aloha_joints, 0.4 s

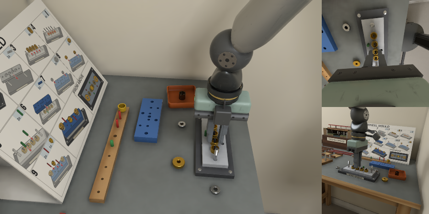R joints 25 32 5 117 -6 31 74, 464 -161 46, 1 0 -100, -100 0 -1, 15. Torso joints 557. Base. Camera 546 321 532, 7 -76 -64, -100 -9 0
[0.440, 0.564, 0.094, 2.040, -0.100, 0.534, 1.300, 0.13, 0.557, 0.000, 0.000, 0.000]

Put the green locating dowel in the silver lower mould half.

[0.441, 0.551, 0.095, 2.040, -0.098, 0.548, 1.298, 0.13, 0.557, 0.000, 0.000, 0.000]
